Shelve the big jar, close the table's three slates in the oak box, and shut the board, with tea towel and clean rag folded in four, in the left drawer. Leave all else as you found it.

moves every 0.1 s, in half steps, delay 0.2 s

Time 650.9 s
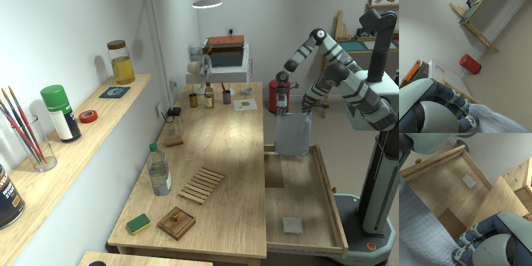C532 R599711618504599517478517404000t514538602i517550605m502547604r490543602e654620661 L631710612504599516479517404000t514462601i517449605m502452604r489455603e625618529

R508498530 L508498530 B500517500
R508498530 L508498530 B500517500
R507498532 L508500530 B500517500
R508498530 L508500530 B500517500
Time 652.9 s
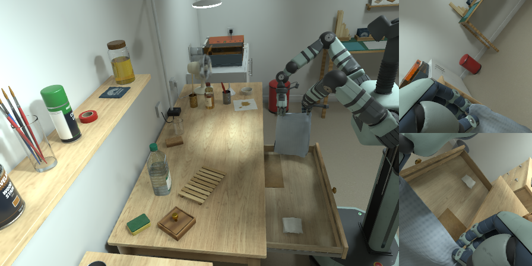C532 R599711618504599517478517404000t514538602i517550605m502547604r490543602e660620643 L631710612504599517479517404000t514462601i517449605m502452604r489455603e623624524

R502498505 L502500505 B500503500
L503498504 B500502500
R502498501
R503498499
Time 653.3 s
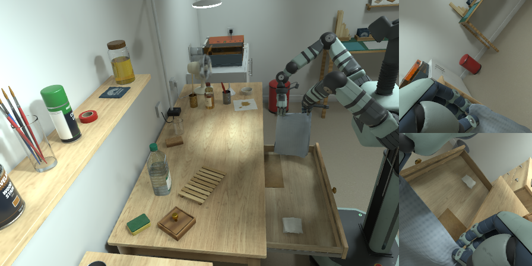C532 R599711618504599517478517404000t514538602i517550605m502547604r490543602e660620642 L631710611504599517479517404000t514462601i517449605m502452604r489455603e623624523

hold
L501498498
hold
hold
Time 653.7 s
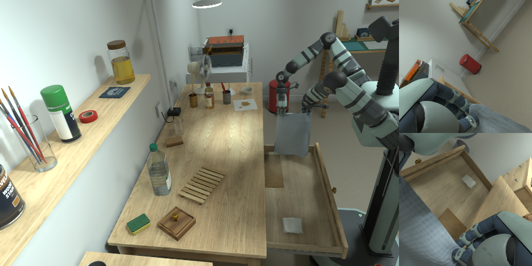C532 R599711618504599517478517404000t514538602i517550605m502547604r490543602e660620642 L631710612504599517479517404000t514462601i517449605m502452604r489455603e623624523

hold
hold
hold
hold
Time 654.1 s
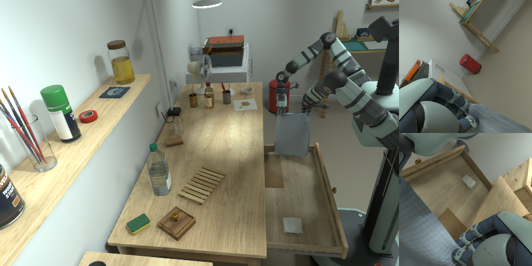C532 R599711618504599517478517404000t514538602i517550605m502547604r490543602e660620642 L631710612504599517479517404000t514462601i517449605m502452604r489455603e623624523

hold
hold
hold
hold
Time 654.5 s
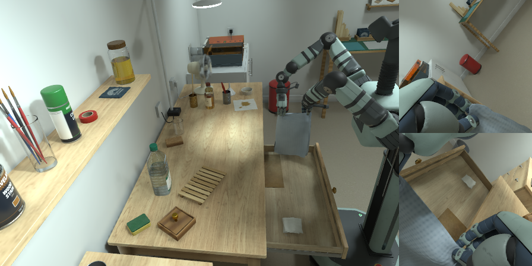C532 R599711618504599517478517404000t514538602i517550605m502547604r490543602e660620642 L631710612504599517479517404000t514462601i517449605m502452604r489455603e623624523

hold
hold
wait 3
R499508484 L500508482502498501500
R498516468 L496518467
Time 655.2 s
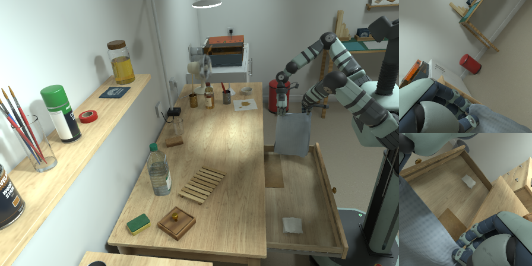C532 R599711618504598517478517404000t514538602i517550605m502547604r490543602e660620642 L631710612504599517479517404000t514462601i517449605m502452604r489455603e623624523

R495518460 L494522462503496499500
R494518462 L494520462503496499500
R496520458 L494520457503498499500
R496518454502502501500 L496518454503500499500
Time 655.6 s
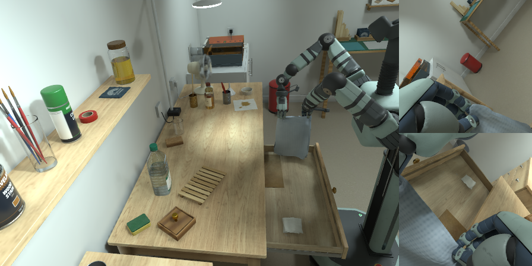C532 R598714612504598517478517404000t514538602i517550605m502547604r490543602e656622640 L630714606504598518481519404000t514462601i517449605m502452604r489455603e620625519

R493518450503502499500 L495518451503500499500
R493518450503502499500 L494518448
R491520449502502501500 L493520450504500500500
R494522448502502501500 L493522450504500500500
